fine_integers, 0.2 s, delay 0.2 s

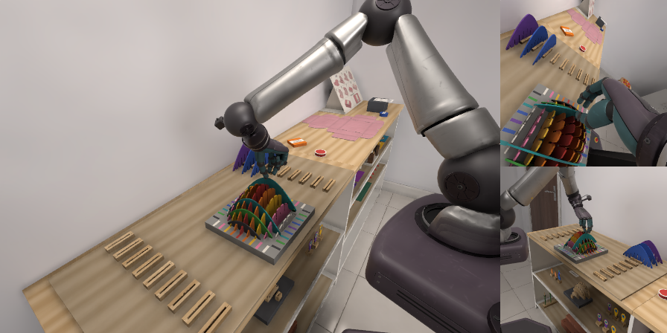R 494 83 158, 3 -5 -100, 21 -98 6, 14, tips 15 32 124, 24 62 126, 6 61 125, -10 41 59, -22 40 54. Base. Camera 14 503 524, 71 -52 -48, -61 -79 -5
49404,8319,15823,30664,3241,388,1423,1469,3239,12436,2408,6203,12590,575,6122,12482,-962,4129,5938,-2181,4042,5410,0,0,0

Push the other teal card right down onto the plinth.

50448,7505,14931,31183,4152,39,1361,1480,3175,12440,2350,6141,12544,573,6174,12476,-962,4031,6528,-2078,3969,5844,2,-8,0
